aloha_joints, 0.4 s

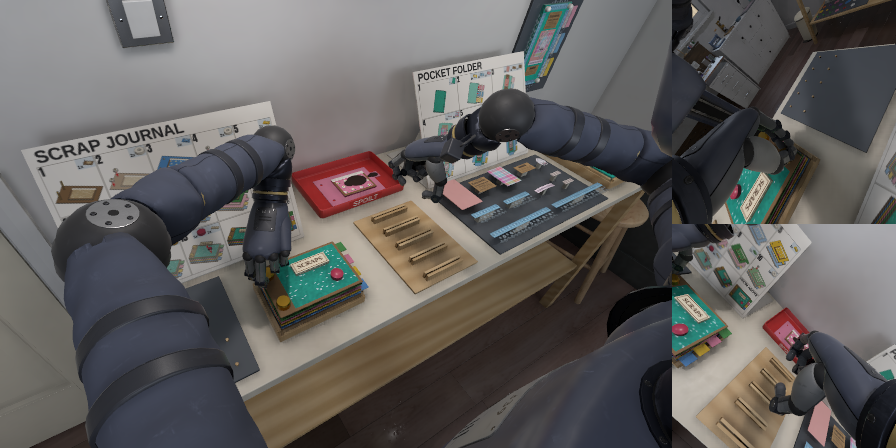R joints 77 63 -66 126 67 -78 46, 488 -214 173, 0 0 -100, 97 26 -1, 24, tips 17 20 106, 17 74 108, 7 44 74, -10 40 66, -22 39 60. L joints 94 9 -106 65 114 -113 -156, 512 94 80, 0 1 -100, 85 -52 -1, 2, tips 22 -41 122, 23 -55 124, 6 -60 125, -10 -43 56, -22 -42 51. Torso joints 602. Base. Camera 106 206 598, 61 -39 -69, -50 -86 6
[1.633, 0.159, -1.847, 1.129, 1.990, -1.964, -2.720, 0.02, 0.022, -0.041, 0.122, 0.023, -0.055, 0.124, 0.006, -0.060, 0.125, -0.010, -0.043, 0.056, -0.022, -0.042, 0.051, 1.352, 1.107, -1.151, 2.198, 1.163, -1.358, 0.805, 0.25, 0.017, 0.020, 0.106, 0.017, 0.074, 0.108, 0.007, 0.044, 0.074, -0.010, 0.040, 0.066, -0.022, 0.039, 0.060, 0.602, 0.000, 0.000, 0.000]

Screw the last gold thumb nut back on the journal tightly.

[1.631, 0.154, -1.847, 1.126, 1.991, -1.961, -2.720, 0.05, 0.016, -0.035, 0.123, 0.024, -0.060, 0.125, 0.006, -0.060, 0.125, -0.010, -0.041, 0.058, -0.022, -0.041, 0.053, 1.351, 1.109, -1.151, 2.197, 1.164, -1.356, 0.803, 0.25, 0.017, 0.020, 0.106, 0.017, 0.074, 0.107, 0.007, 0.044, 0.074, -0.010, 0.040, 0.066, -0.021, 0.039, 0.060, 0.601, 0.000, 0.000, 0.000]
